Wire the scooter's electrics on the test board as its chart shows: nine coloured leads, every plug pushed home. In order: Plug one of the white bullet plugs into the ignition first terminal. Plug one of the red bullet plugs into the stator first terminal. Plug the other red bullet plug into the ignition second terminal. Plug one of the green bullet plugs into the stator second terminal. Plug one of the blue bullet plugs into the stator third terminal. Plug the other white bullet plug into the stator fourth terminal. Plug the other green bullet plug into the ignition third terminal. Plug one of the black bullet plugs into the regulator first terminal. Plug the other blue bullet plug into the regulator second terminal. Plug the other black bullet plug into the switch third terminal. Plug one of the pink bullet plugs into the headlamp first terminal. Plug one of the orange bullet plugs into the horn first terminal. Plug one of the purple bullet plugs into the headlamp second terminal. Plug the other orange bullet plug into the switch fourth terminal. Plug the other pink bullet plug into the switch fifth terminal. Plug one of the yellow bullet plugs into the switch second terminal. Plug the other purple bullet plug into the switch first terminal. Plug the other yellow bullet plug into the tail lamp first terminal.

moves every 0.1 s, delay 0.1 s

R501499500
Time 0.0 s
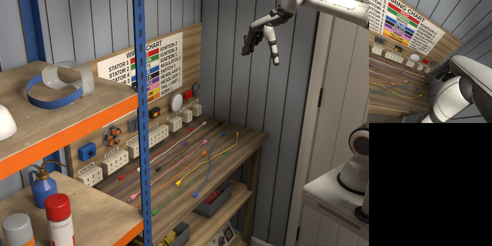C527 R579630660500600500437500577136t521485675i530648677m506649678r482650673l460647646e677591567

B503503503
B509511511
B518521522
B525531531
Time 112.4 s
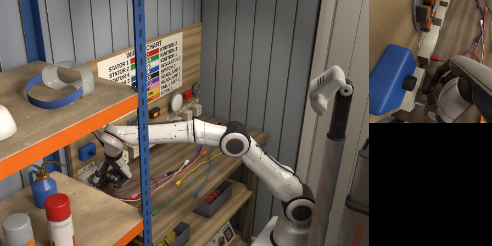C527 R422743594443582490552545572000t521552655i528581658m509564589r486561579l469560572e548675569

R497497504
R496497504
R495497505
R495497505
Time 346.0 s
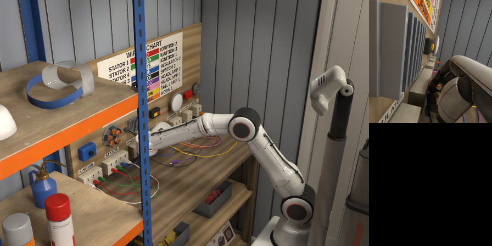C527 R473742681484578561558458569000t519553654i526579657m509564589r486561580l469559573e559669585

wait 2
R495500506
R496500505
R497500504
R498500504
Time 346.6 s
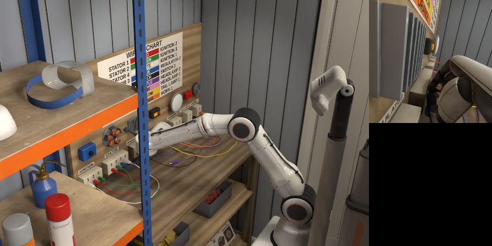C527 R473742681484578561559458569000t519553654i526579657m509564589r486561580l469559573e558669585

R498500504
hold
R498500504
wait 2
R500500503
R502500501t508521490i504479487
Rt507515493i503485491m500499503r500499502l501499502
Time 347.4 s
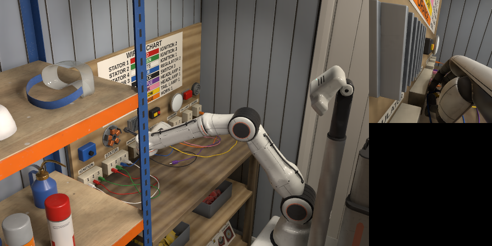C527 R473742681484578561558457569000t519553654i526579657m509564589r486561580l469559573e559669585

Rt506503498i500498496m500497510r500495505l501499505
Rt505494501i499508499m500500511r500497512l501497510
Rt504492501i498510499m500500509r500498510
Rt502492501i497510501m499500508r500500507
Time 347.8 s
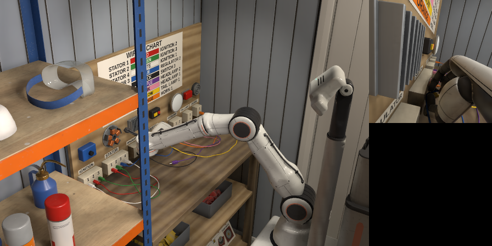C527 R473742681484578561558457569000t523552654i527580656m509562598r486557586l470557578e559669585

Rt502493501i499503501r500500503l500500503
Rm500500503r500500502
Rm500500501
R503499498499499500500
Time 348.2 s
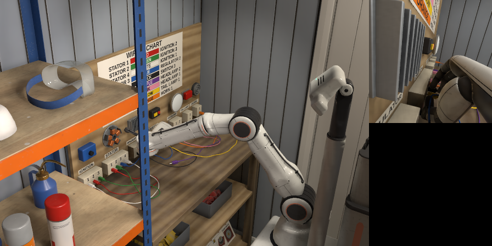C527 R474742682484578561558457569009t524545654i525589657m509562605r486557593l470556584e559669585

R506500496499498500500
R508500496500497500500t501500501
R508499496500497500500t499502500
R508499495499497499500t499503500
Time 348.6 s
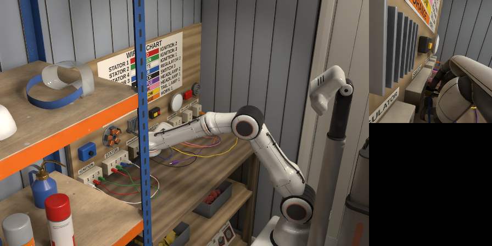C527 R475742680482578560556458571011t526543655i525588657m509562606r486557594l469556585e562667584

R507499495
R505499497500499500500
R502499499500499500500
hold
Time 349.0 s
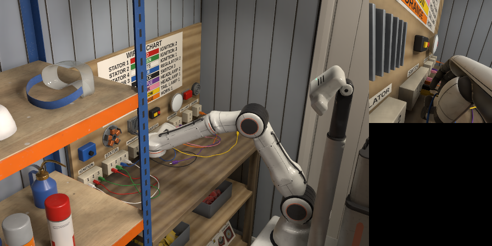C527 R478742678481578559553458573008t525546655i525588657m509562606r486557594l469556585e565664583

hold
R502500499
R504500497t500502500i500497500
R503500497500500501500t499504500i500494500
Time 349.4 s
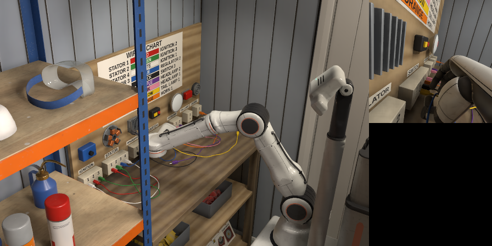C527 R478742678481579559553458574008t525546655i525588657m509562606r486557594l469556585e565664583

Rt500504500
Rt500504500i501494500
Rt500503500i501494500
Rt500503499i501494499
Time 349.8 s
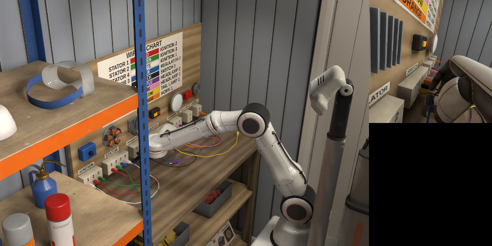C527 R478742677481579559553458574000t524550655i526582657m509562605r486557594l469556585e566664582

Rt500503499i500497499
Rt500504500i500500499
hold
Rt501502499i501496498m500500499
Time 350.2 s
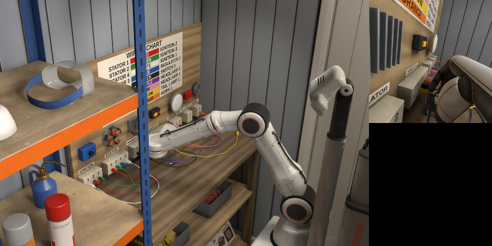C527 R478742677481579559553458574000t524554655i526580657m509562606r486557594l469556585e566664582

Rt502508495i502488494m500500496r500501496l501500497
Rt502515491i503482490m500499495r500500496
Rt502516491m500500495r500500496l501501496
Rt501513493i501486492m500500495r500500496l501501496
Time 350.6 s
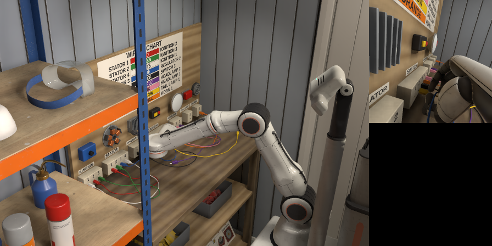C527 R479742677481579559553458574000t525553655i529579657m509561601r486557590l470556582e566664582

Rt502515492i499484491m500500495r500500496
Rt503518490i500482489m500500496r500501496l501501497
Rt502514493i502485493m500500496r500501496l500501497
Rm500500496r500501496l500501497
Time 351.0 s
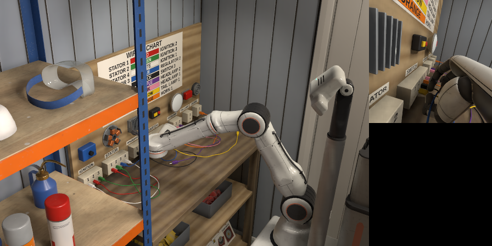C527 R478742678480578559553458574000t524553655i529578657m509561596r486558586l470557578e566664582

Rt502513493i501486493m500500496r499501496l500501497
Rt502512494i502488493m500501496r499501496l500501497
Rt503515492i503485491l500501497
R503500499t503517491i503483490m500502498r500502498l500501498
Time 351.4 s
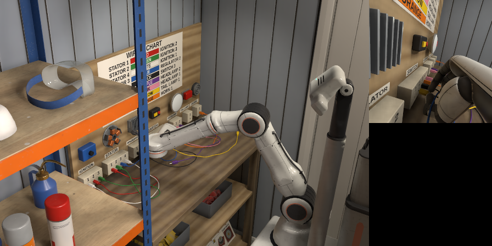C527 R478742678480578559553458574000t523553655i526578657m509562590r486559581l469559574e566664582

R504500498t504519490i504481489
Rt504521488i504479487r500502499
Rt503522487i500478486
Rt504523487
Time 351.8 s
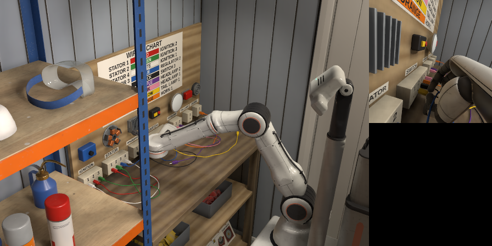C527 R479742677480578559553458574000t524553655i526577658m509564589r486560579l469560572e566663582

Ri505478486
hold
hold
R500500501
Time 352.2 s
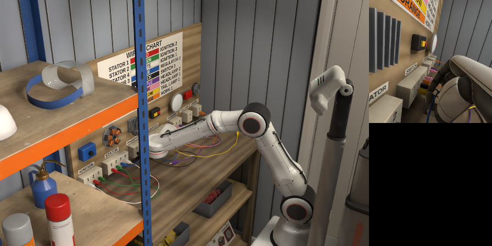C527 R479742677481579559553458574000t524555654i526578659m509564589r486561579l469560572e567663582

R499500502t503518491i505477485
R496500503t502517492i505476484
R494500504t503518491i506475483
R493500505
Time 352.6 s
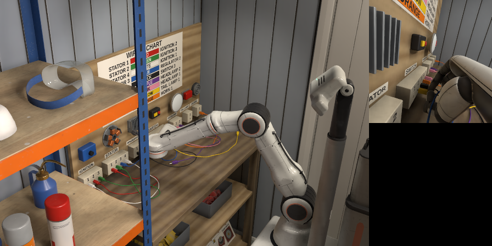C527 R479742677481578559554458573000t525558652i525579660m509564589r486561579l469560572e566664582

R492500506
hold
hold
R493500505
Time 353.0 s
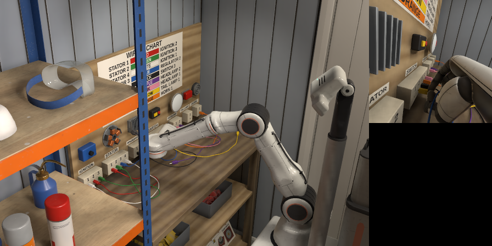C527 R479743678481578559554458573000t524558651i525579660m509564589r486561579l469560572e565664583

hold
hold
R495499504
R496499503
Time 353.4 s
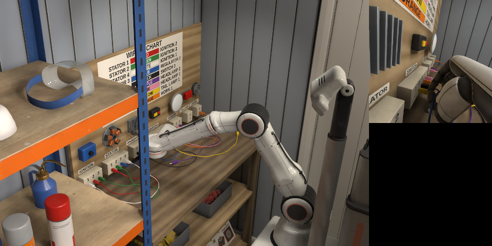C527 R478743678481578559554458573000t524559652i525579660m509564589r486561579l469560572e565664583

R498499502
R499499501
R499499501
hold
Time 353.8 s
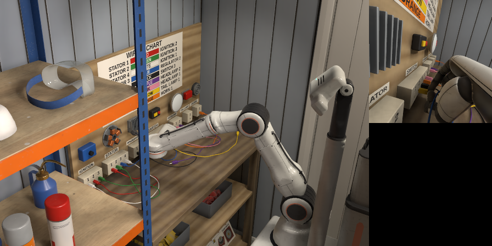C527 R478743678481578559554458573000t524558652i525579660m509564589r486561579l469560572e565664582

hold
hold
R500499501t503515493i505478486m500500501r499500501l501499501
R500499500t502504497i503490491m500497505r500498506l502497503
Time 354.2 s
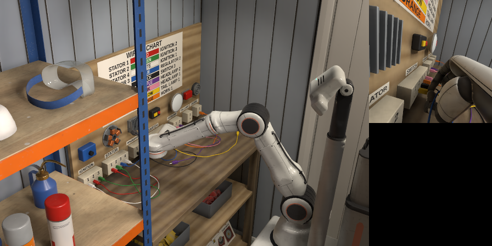C527 R478743678481578559554458573000t524558652i525579660m509564589r486561579l469560572e566664582

Rt501492502i500504496m500500508r500497512l501498506
Rt500487503i499509497m500499509r500499508l501498507
R500498500t500486503i498510498m500500507r500499504l500499505
Ri499507500m500500503r500500503
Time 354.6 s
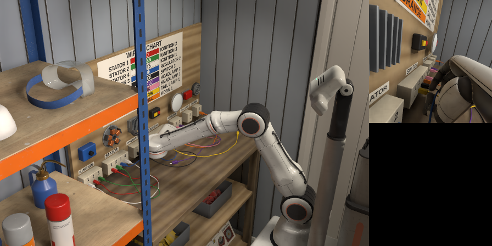C527 R478743677481578559553458574002t524550654i525584656m509562598r486558589l470557579e566664582

Rt500498500i500502500m500500503r500499504l500500502
Rt500505500i500497501m500500506l500499504
R499499502i500496501
R497499503t500505499i500499499m500500503
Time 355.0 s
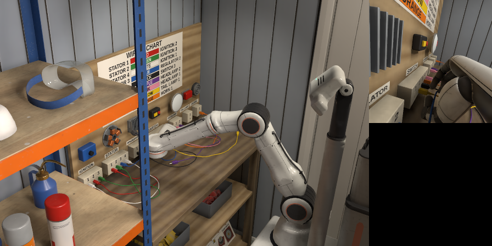C527 R478742678481579559553458574006t524547655i525587657m509561604r486557593l469556583e566664582

R496499504t501509496i501493496m500500497r500500497l501501498
R496499504t500499499i500498499m499500500r500500501l501500501
R495499504t501501499i501494499m500500498r500500498l501500499
R495498504t500498501i500498501m500500498r500501497l500500498
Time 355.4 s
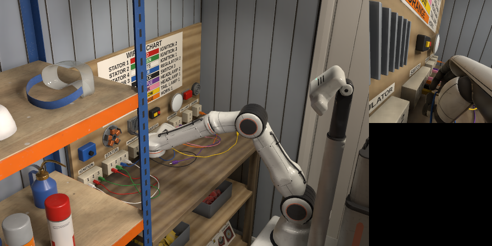C527 R476742679481579559553458574000t524551653i526583655m509561604r486557593l470556583e564665583

Rt500501500i500497499m500500496r500500496
Rt499498502i499503502m500500503r500500502l500500502
Rm500500503r500500503l500500503
Ri499504502r500500503
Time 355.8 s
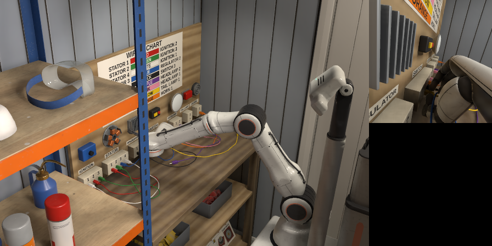C527 R475742680481579559553458574001t524550654i526583656m509561603r486557591l470556583e563666584

Ri500501500m500501502r500500501
Rt500504500i500496500
Rt501506500i501494500r500500501
hold
Rt501503498i501496497
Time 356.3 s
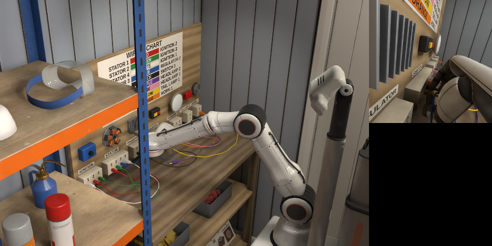C527 R475742680481579559553458574000t524551655i525583658m509562605r486557593l469556584e563666584

Rt501512494i502487493m500500496r500500497l501500498
Rt503520489i504481488m500499495r500500496l501501496
Rt503523487i504479488r500500496
Rm500500495r500500496l501501496
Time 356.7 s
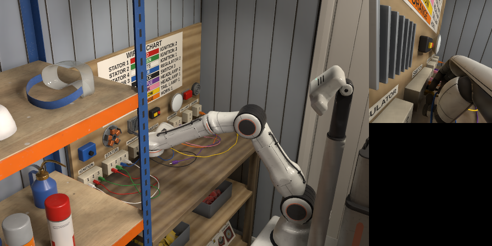C527 R475742680481579559553458574000t524551656i527581656m509562602r486557591l470556582e563666584

Rm500500495r500500496l501501497
Rt504524486i502481490r500500496l501501497
Rm500500496r500501496l500501497
Rm500500496r499501496l500501497
